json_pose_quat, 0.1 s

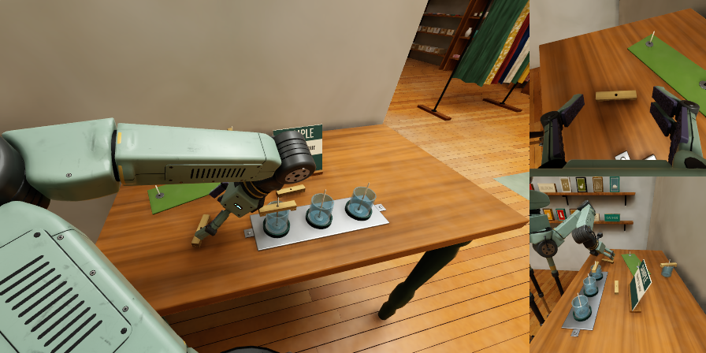R 588 55 909, 23 67 -71, 95 -32 0, 103. Base. Camera 241 -14 1289, 77 -13 -63, -17 -99 0
{"arm": {"position": [0.588, 0.055, 0.909], "rotation": [0.221, -0.751, -0.540, -0.310], "gripper": 0.103}, "base": [0.000, 0.000, 0.000]}

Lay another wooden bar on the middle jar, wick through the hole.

{"arm": {"position": [0.590, 0.066, 0.892], "rotation": [0.231, -0.738, -0.555, -0.308]}}
